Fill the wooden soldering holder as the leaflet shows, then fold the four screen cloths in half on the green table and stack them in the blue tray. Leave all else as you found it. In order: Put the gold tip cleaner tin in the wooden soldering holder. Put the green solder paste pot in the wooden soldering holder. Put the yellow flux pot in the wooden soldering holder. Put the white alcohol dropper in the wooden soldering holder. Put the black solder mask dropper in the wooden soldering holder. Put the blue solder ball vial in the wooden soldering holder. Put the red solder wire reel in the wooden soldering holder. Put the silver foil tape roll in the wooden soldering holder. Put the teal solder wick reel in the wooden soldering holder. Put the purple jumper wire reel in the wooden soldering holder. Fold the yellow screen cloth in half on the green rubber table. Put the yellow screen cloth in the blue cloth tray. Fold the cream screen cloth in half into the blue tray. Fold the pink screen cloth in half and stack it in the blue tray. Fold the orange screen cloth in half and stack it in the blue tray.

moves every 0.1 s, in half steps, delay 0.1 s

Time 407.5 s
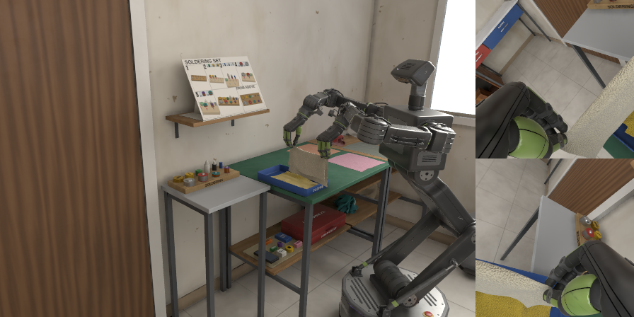C518 R566625693500600500408500460000t515541625i521556625m504553626r487547622l472549609e627581769 L596627652500600500592500540000t515462625i523450626m504453625r488453622l472451609e623582586

hold
hold
hold
hold
hold
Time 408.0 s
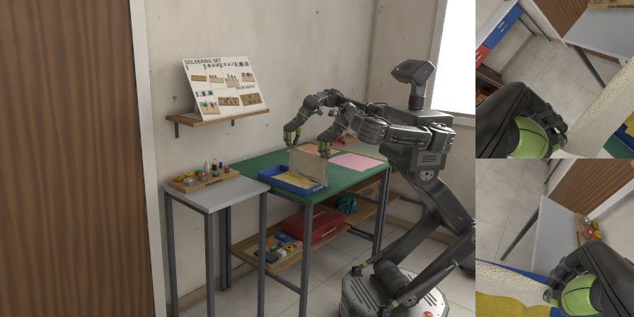C518 R566625693500600500408500460000t515541625i521556625m504553626r487547622l472549609e627581769 L596627652500600500592500540000t515462625i523450626m504453625r488453622l472451609e623582586

R500498498 L500498500
R488498503500498500500 L489500505500498500500e499490506
R471498507500496500500 L477500511500496500500e502470514
R454500511500496500500 L464500518500496500500e503460525
R444502514500494500500 L455500523500494500500e498474534
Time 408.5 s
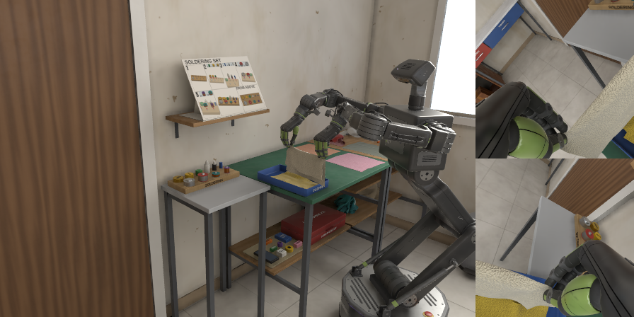C518 R560625694500600500409500458000t515541625i521556625m504553626r487547622l472549609e626582768 L591628655500600500591500542000t515462625i523450626m504453625r488453622l472451609e623577589

R440500515500494500500 L449498524502492500500e494492538
R438500517500494502500 L449500524502492502500e492502539
R438500515500492502500 L449500524500494502500
R442502514500494502500 L453502525500494502500
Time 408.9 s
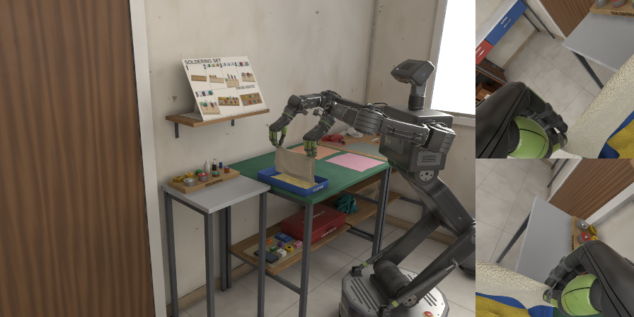C518 R546626698500600500412500453000t515541625i521556625m504553626r487547622l472549609e622584764 L579628661500600500589500547000t515462625i523450626m504453625r488453622l472451609e621576598

R453508511500496500500 L460508520500494500500
R465514506502496500500 L471514511502496500500
R480522500 L484522502502498502500
R494528495 L494528495
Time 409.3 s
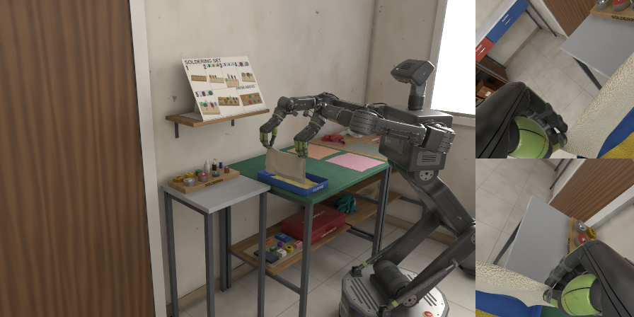C518 R538630700501600500413501450000t515541625i521556625m504553626r487547622l472549609e618586759 L572632664500600500587500549000t515462625i523450626m504453625r488453622l472451609e620579603

R506526501500500502500 L506528501500500502500
R515524508498500502500 L513524508
R521520514498500504500 L520522516500500502500
R524518519 L524520519498500504500
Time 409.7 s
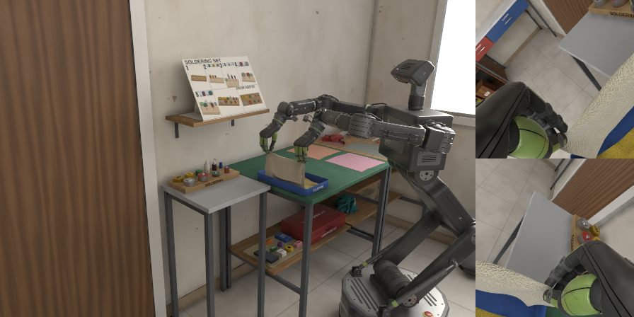C518 R540636702499600499413498451000t515541625i521556625m504553626r487547622l472549609e620589762 L575638666499600500587501549000t515462625i523450626m504453625r488453622l472451609e619582604

R526518519500500502500 L524518519
R526518519498500502500 L522518519500500502500
R524518517498500502500 L522520519500500502500
R522522517498500502500 L522522517498500504500
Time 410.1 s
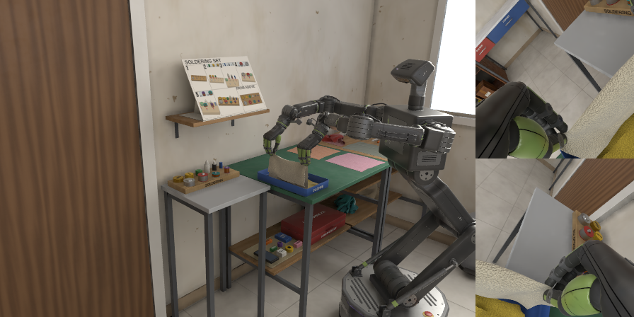C518 R544640706497600498413497451000t515541625i521556625m504553626r487547622l472549609e625591769 L578642670497600499587503549000t515462625i523450626m504453625r488453622l472451609e619585608

R522524517500500504500 L522524517e496534518
R522526517500500504500 L522524517500500502500e496542518
R521526514 L521528514500500504500e498534518
R521528514498500502500 L521528514e500524522
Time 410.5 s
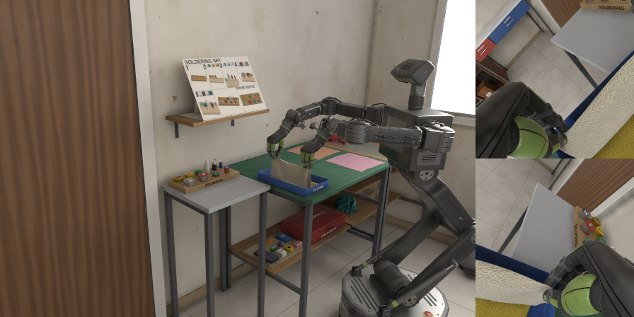C518 R548646710495600498413495451000t515541625i521556625m504553626r487547622l472549609e629594773 L583648674495600497587506549000t515462625i523450626m504453625r488453622l472451609e618592612

R520524516498500504500e518510520 L520526516498500504500e501522524
R522526517498500504500e520506518 L520528516e500532522
R521524514e509502509 L520526516498500504500e502532520
R523530515498500502500e523514515 L521528514e504538523
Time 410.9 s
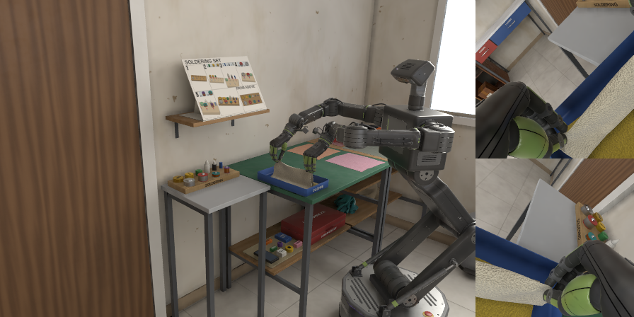C518 R552652713493600496413492451000t515541625i521556625m504553626r487547622l472549609e634596777 L587655678493600496587509549000t515462625i523450626m504453625r488453622l472451609e618598616

R521526514498500504500 L518526516500500504500e504542517
R522526517 L520528516500500504500e506540523
R520524516500500504500 L520526516e506534519
R521528514498500504500 L521528514498500504500e508538519
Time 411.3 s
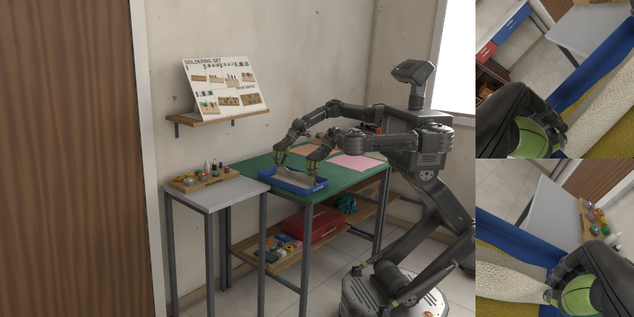C518 R556659717490599495414489451000t515541625i521556625m504553626r487547622l472549609e638598781 L590661682491599495586511549000t515462625i523450626m504453625r488453622l472451609e619606620

R521528514 L519528514e510538521
R521526514498500502500 L520526516498500504500e512538521
R521522514500500504500 L519524514e512540519
R519518514 L519520514500500502500
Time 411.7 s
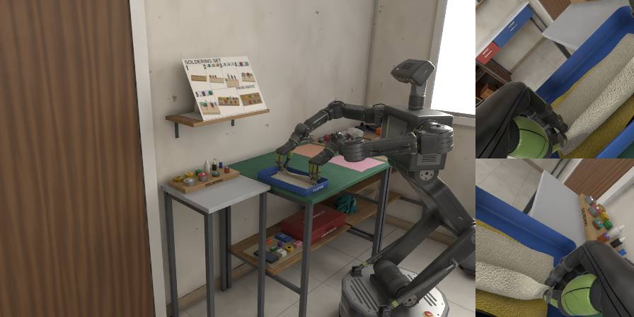C518 R560665721488599493414487451000t515541625i521556625m504553626r487547622l472549609e643600784 L594667685488599493586514549000t515462625i523450626m504453625r488453622l472451609e622614624

R513510510 L515512510
R509504505 L509504505
hold
R502498498
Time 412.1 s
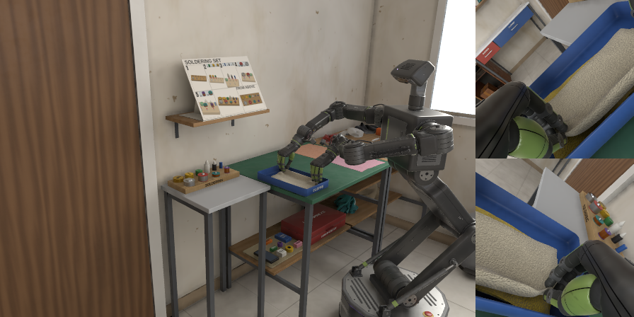C518 R562667723488599494414486451000t515541625i521556625m504553626r487547622l472549609e644601785 L596669687488599493586514549000t515462625i523450626m504453625r488453622l472451609e622616626

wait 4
R502498496 L502500496
hold
R500496496
hold
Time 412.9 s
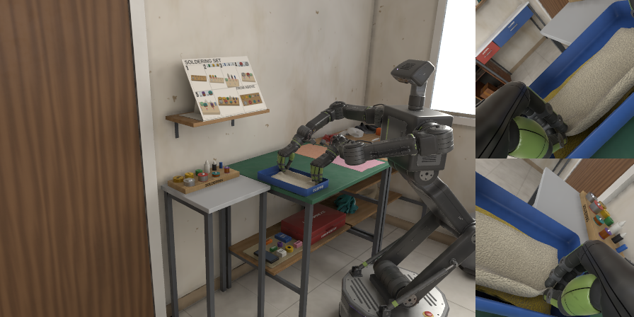C518 R562667722488599494414486451000t515541625i521556625m504553626r487547622l472549609e644601785 L596669686488599493586514549000t515462625i523450626m504453625r488453622l472451609e622616626

hold
R502498498
R501494494 L498492496
R493484489 L491484489500500498500
R486472482500498498500 L484472482502500496500
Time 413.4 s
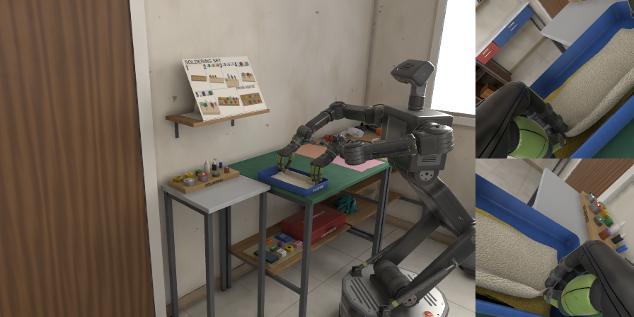C518 R561666721488599493414486451000t515541625i521556625m504553626r487547622l472549609e643601784 L595668686488599493586513549000t515462625i523450626m504453625r488453622l472451609e622615625

R480464478502498496500 L481464476502500496500
R477458473502500496500 L477458473502500496500
R475456473502500496500 L475456473502500496500
R475454473502500496500 L475456475502500496500
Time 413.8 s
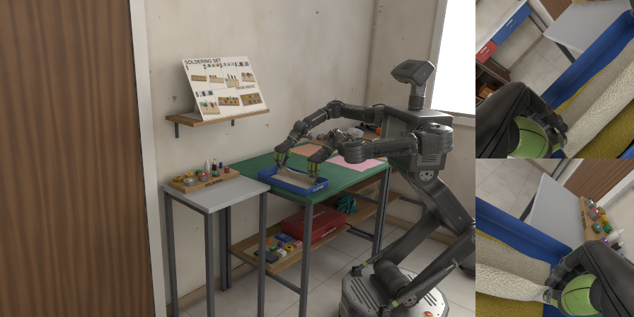C518 R556657716491599495414490450000t515541625i521556625m504553626r487547622l472549609e638598781 L590660681492600495586510549000t515462625i523450626m504453625r488453622l472451609e620611619

R477456475502500496500 L477456475502500496500e492466479
R477458475502500496500 L477458473502500496500e493454477
R475456473502500496500 L477456473502500496500e493444475
R475456473502500496500 L477458471502500496500e494448479
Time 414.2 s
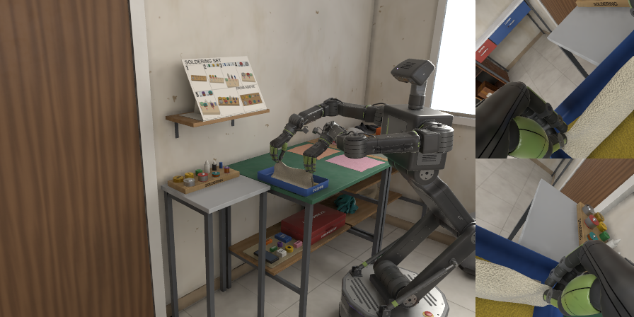C518 R550648711494600496413493450000t515541625i521556625m504553626r487547622l472549609e631594775 L584651675495600497587506549000t515462625i523450626m504453625r488453622l472451609e618602613

R477458475504500496500 L477458473502500496500e497456475
R477456475e486488482 L477456475502500496500e500464480
R480464478502500496500e473484469 L478462477502500496500e500472484
R482466480 L482466478502500496500e502464484
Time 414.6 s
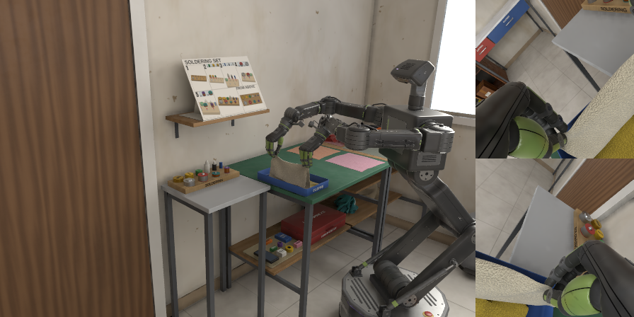C518 R545641706498600498413497450000t515541625i521556625m504553626r487547622l472549609e625591769 L579643670498600499587503549000t515462625i523450626m504453625r488453622l472451609e618594608

R480462480502500498500 L482466478502500496500e502464486
R484472480502500496500 L482470480e503474488
R484476480502500498500 L484476482
R486486482 L486486480500500498500
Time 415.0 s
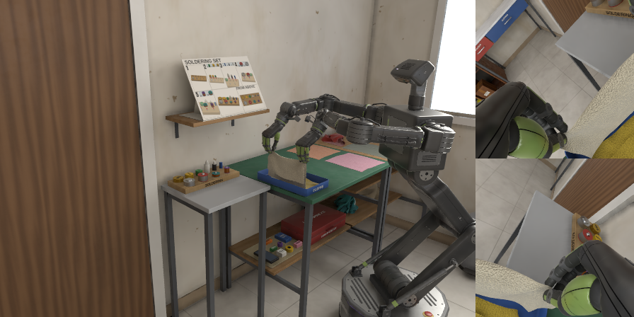C518 R541635702500600500413500450000t515541625i521556625m504553626r487547622l472549609e621589763 L575637666500600500587500549000t515462625i523450626m504453625r488453622l472451609e619588605

R484488482 L486488482
R488498485 L488498485
R491504489 L491506487
R495510491 L495512491
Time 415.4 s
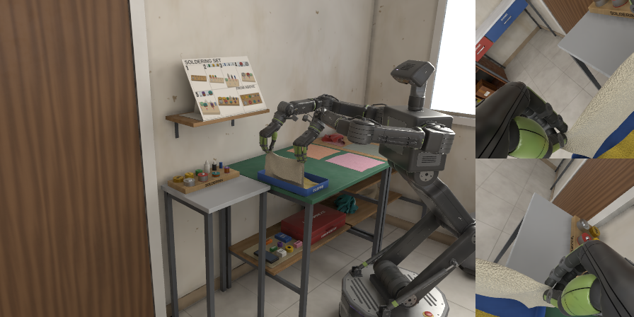C518 R538634699500600500413500450000t515541625i521556625m504553626r487547622l472549609e619588759 L572637663500600500587500549000t515462625i523450626m504453625r488453622l472451609e619588603

R502518498 L502518496
R509520505 L509520505500500502500
R517518514498500502500 L517520512
R522518519498500504500 L522518517498500504500
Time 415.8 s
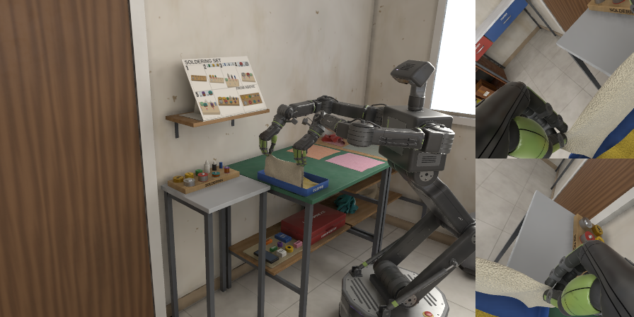C518 R539638700499600499413499450000t515541625i521556625m504553626r487547622l472549609e620590761 L573641664500600500587500549000t515462625i523450626m504453625r488453622l472451609e618590603

R524518519 L524516519
R524516517500500502500 L524516519
R522516517498500502500 L522518517500500502500
R522520517498500504500 L522522517500500504500
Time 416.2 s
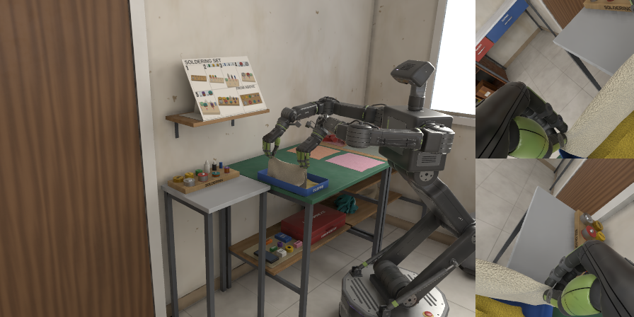C518 R544643705497600498413496450000t515541625i521556625m504553626r487547622l472549609e624592767 L578646669497600498587503549000t515462625i523450626m504453625r488453622l472451609e618593607

R524524517 L522524519498500504500
R524524517498500502500 L522524519498500504500
R522524517498500502500 L522524517
R522524517498500504500 L522524517500500504500
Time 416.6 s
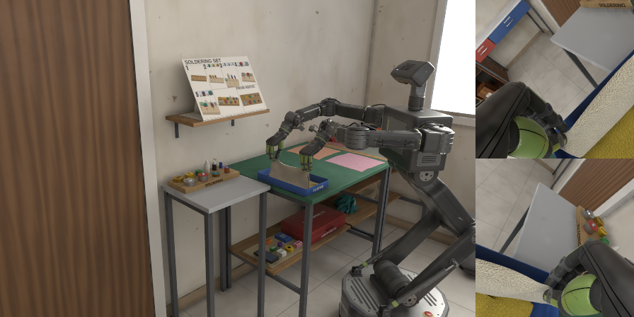C518 R548649709495600496413494450000t515541625i521556625m504553626r487547622l472549609e629595773 L582651673495600497587506549000t515462625i523450626m504453625r488453622l472451609e618596611

R522524517 L522524517498500504500
R522524517500500504500 L522524517498500504500
R522524517500500504500 L522526517
R522524517498500504500 L522526519500500502500e504528521
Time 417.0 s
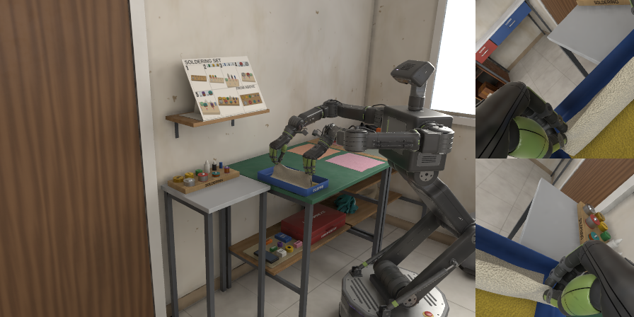C518 R552654713492600496414491451000t515541625i521556625m504553626r487547622l472549609e633598777 L586657677493600496587508549000t515462625i523450626m504453625r488453622l472451609e618600615

R522524517 L520524516498500504500e506540523
R522524517498500502500 L520524516498500504500e507542525
R524526517 L522526517500500504500e507532525
R522524519498500504500 L522524519500500504500e507526523
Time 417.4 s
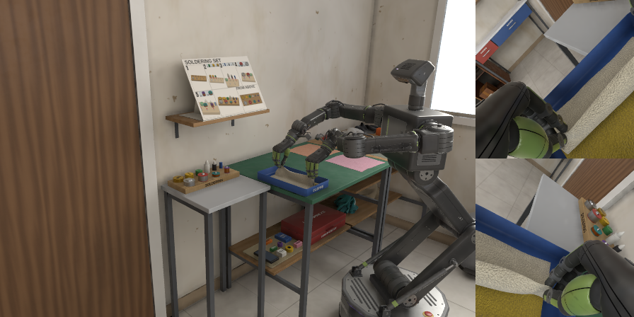C518 R556660717491599494414489451000t515541625i521556625m504553626r487547622l472549609e638599781 L590663681490599494586511549000t515462625i523450626m504453625r488453622l472451609e620608620

R522524517 L522524519498500504500e509534523
R522522517500500504500 L520524516e511538523
R521518514 L521520514500500502500e512534521
R517514512 L517514512e509522513
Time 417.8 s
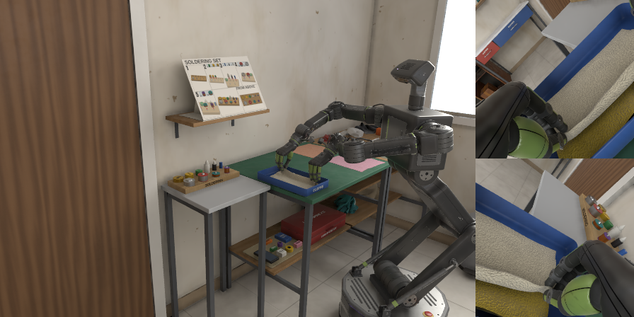C518 R561666721488599493414486451000t515541625i521556625m504553626r487547622l472549609e643601784 L595669685489599493586513549000t515462625i523450626m504453625r488453622l472451609e622615624

R511508507 L511506507e505512509
R506502503 L506502503
R504498498
L502498498
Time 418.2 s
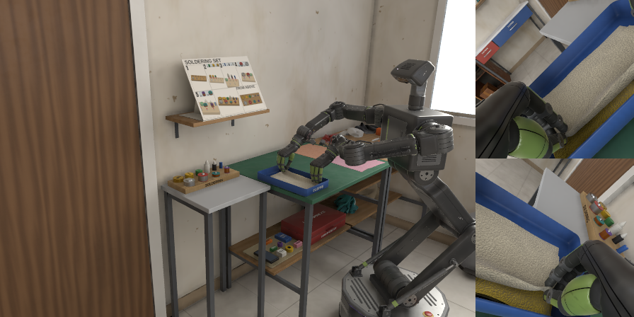C518 R562667722488599493414486451000t515541625i521556625m504553626r487547622l472549609e644601785 L596669686488599493586513549000t515462625i523450626m504453625r488453622l472451609e622617625

hold
hold
Rt502517493i500492497m500494497r500502500l500502500 Lt502484494i497509496m500503498r499499500l500499500
R500496498500500498500t501505497i500500499m500502498r500508501l499507500 L502496498t501495497i498499499m499494500r499493500l499493501
R500494498500500496500t500491499i500509500m500511499r499520502l499518501 L502494498502500498500t500507499i499487501m500484500r500483500l500484501
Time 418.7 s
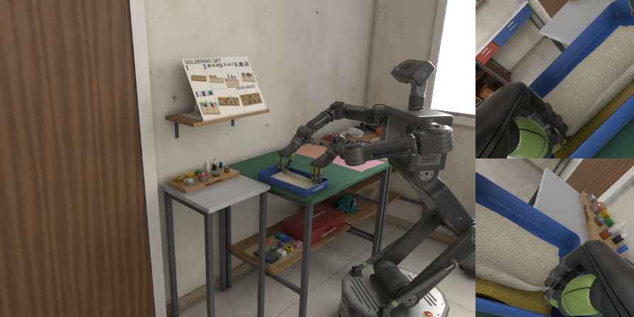C518 R562667722489599493414487451000t515540625i521556625m503554626r487550622l472552609e644601785 L596669686488599493586513549000t514461624i521449626m504451625r487451622l472448610e622616625

R500494498502500496500t500486500i500512501m501512499r500515500l500518500 L500494498504500496500t501512500i500485501m500486500r500486500l501482500
R500494498502500496500t500485501i500510501m500511500r501507499l501511499 L500496496503500494500t500513501i500485500m500486500r501492499
R500494496503500494500t500492500m500505500r501504499l501505499 L502496496503500494500t500507501i500493499r500493500
R500492498i500501500 L502492498502500496500i500498499m500496500r500495500
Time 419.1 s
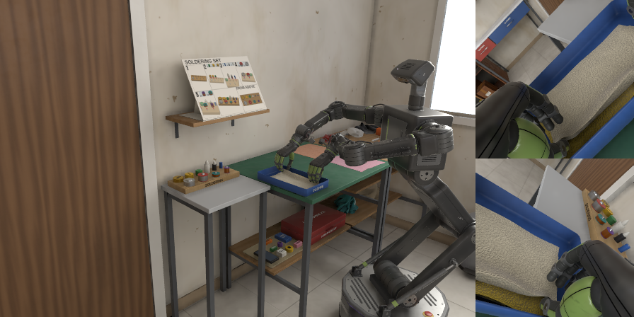C518 R561666722493600495414491451026t515526624i521568626m504567625r488566622l472569609e643601784 L596668686493600496587509549026t515474624i521432625m504433625r487434622l473431610e622616624

R502490498502500496500 L502490498502500496500
R502484500502500496500 L502484498502500496500
R502478498502500496500 L502480498502500496500
R502476498502500496500 L502476498502500496500
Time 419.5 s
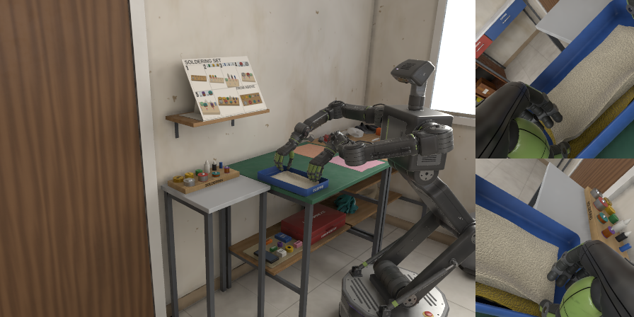C518 R561663722495600496413494451026t515526624i521568626m504567625r488567622l472570609e642600784 L596666686495600497587506549027t515474625i521433625m504432625r487432622l473430610e622615623

R502476498502500496500 L502476498
R496468496502500496500 L498470496502500498500
R495460491502500496500 L495462491502500496500e492470495
R493458489 L493458489502500496500e489450491
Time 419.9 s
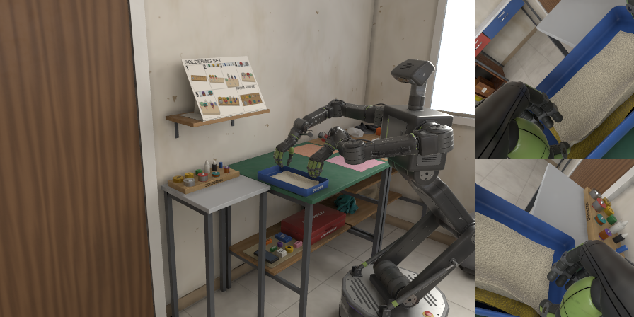C518 R561657722498600498413497450026t515526624i521568626m504567625r488567622l472570609e641597783 L595660685497600499587503550027t515474625i521433625m504432625r487432622l473430610e621612622

R493458489502500498500 L495458491502500496500e491446493
R497466494502500496500 L497466494e494458495
R498476496 L499476494e496470496
R498488496 L500488496
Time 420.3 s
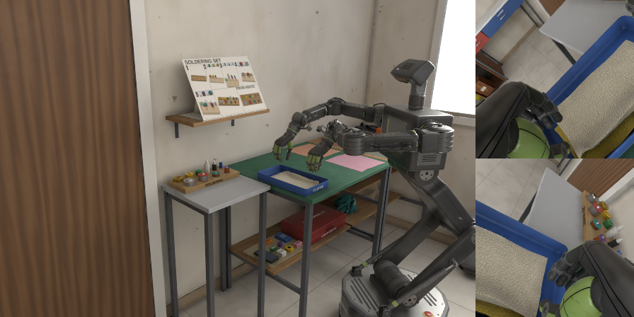C518 R559651720500600499413499450026t515526624i521568626m504567625r488567622l472570609e639595782 L594653684499600500587501549027t515474625i521433625m504432625r487432622l473430610e619602620

hold
hold
hold
R506498487502504500500t500494500i500506499m500506500r500507500l500506500e494490495 L498498480502506498500t500505500i500494500m500494500r500494500l500494500
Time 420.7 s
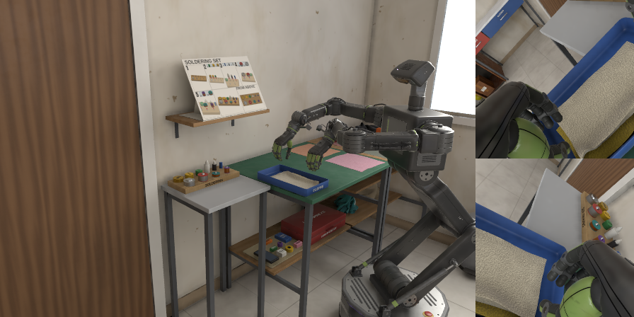C518 R559650720500600499413500450026t515526624i521568626m504567625r488567622l472570609e639595781 L594652684499600500587501549027t515474625i521433625m504432625r487432622l473430610e619602620

R509500471504510498500t500482501i500518500m500516501r500515500l500518500 L495500457502510496500t500517500i500482500m500484500r500488500l500482500
R511500455504514496500t500480500i500520500m500517500r500515501l500517500 L489500434503514494500t500520500i500480500m500483501r500481500l500480499e494490425
R512502445504518496500t500485500i500514500m500515500r500514500l501511499 L486502424503520494500m500485500r500484500e498472409
R514500443505520494500r500509499 L485500420503522494500e505474404
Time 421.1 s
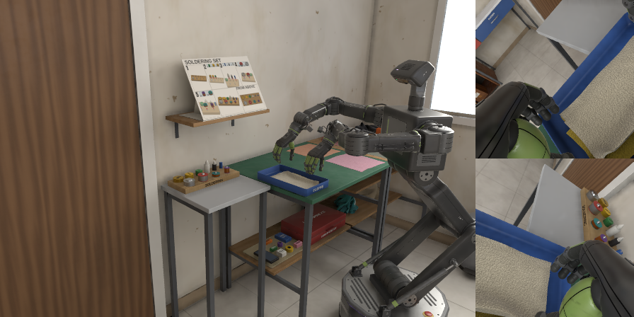C518 R561651712502600502409503459065t515507624i521588626m504586625r488585623l472589609e634594778 L591653672503600502592497540065t515493625i521413625m504414626r487414622l472410609e618599604

R515498441503520494500 L485500420503520494500t500503500e512488407
R517504441503522494500 L485504420501520492500
R517502441503522494500 L485502422501522492500
R515502441503520494500 L484502424501520494500e527512417
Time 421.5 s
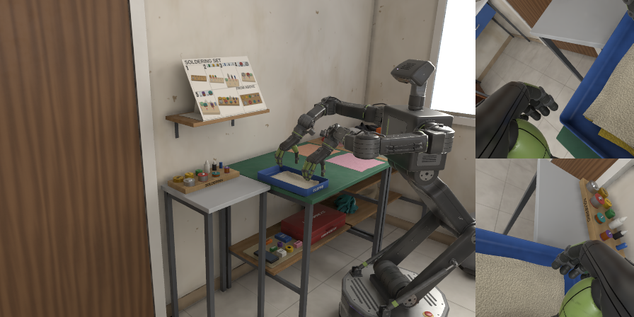C518 R564652699507600503404508475070t515504624i521589625m504589625r488590621l473589609e626592769 L588654655508600502597492524070t515496625i521411625m504410625r487410622l472409609e622598584

R515502439501520494500 L482502424501520494500
R517502439501520494500 L482502424501520492500
R517502439501520494500 L482502424501520492500
R517500438501520494500 L482502426501520494500
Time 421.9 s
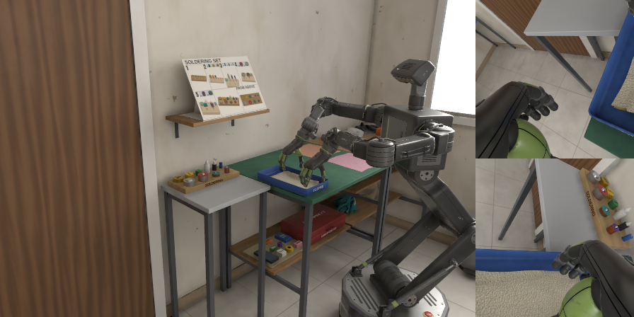C518 R568653685513599501401513491070t515504624i521589625m504589625r488590621l473589609e618592759 L583655637514599501599486507070t515496625i521411625m504410625r487410622l472409609e629599568

R517500436501520494500 L482502426501522494500
R517500436501520494500 L482502428501522494500
R517502439501520494500 L481500432501520494500
R513502451500516496500 L486500446499516494500
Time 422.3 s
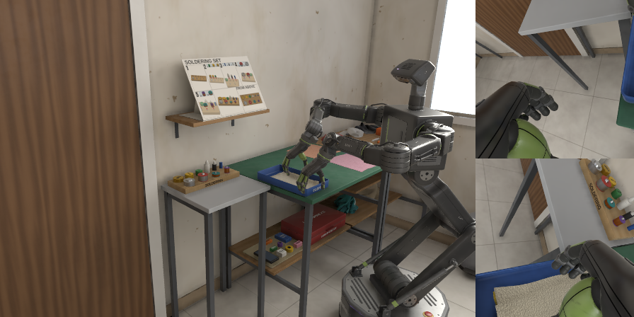C518 R571653672517598500402517505070t515504624i521589625m504589625r488590621l473589609e611592745 L579655623518598500598482493070t515496625i521411625m504410625r487410622l472409609e637600557

R510500467500510498500 L492500465498510496500e514494483
R506498485 L496500483
R502498498500502500500 L500498496500502500500
hold
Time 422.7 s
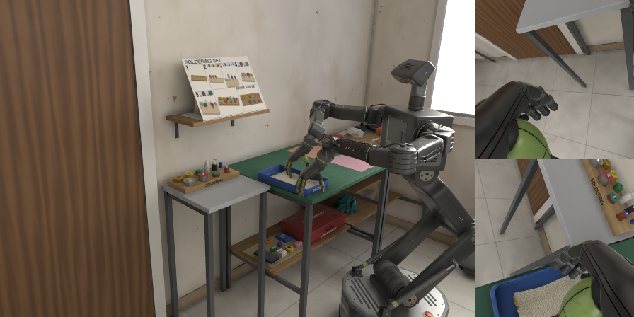C518 R572653668519598499402519510070t515504624i521589625m504589625r488590621l473589609e609592740 L578656618520598499597480489070t515496625i521411625m504410625r487410622l472409609e639599554

hold
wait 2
R502498502 L502498502
L502498504
R504498502
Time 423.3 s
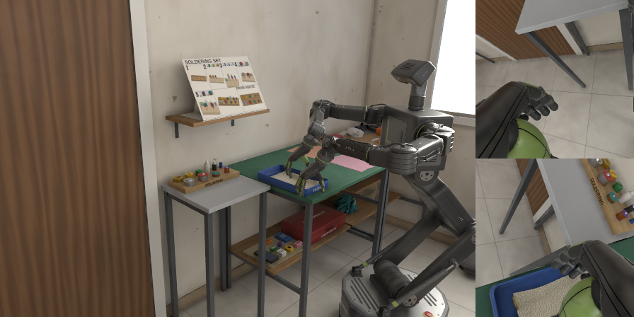C518 R572654668519598499402519510070t515504624i521589625m504589625r488590621l473589609e609592740 L578656618520598499597480488070t515496625i521411625m504410625r487410622l472409609e639599554

hold
R502498502
hold
B499499498
B497497491
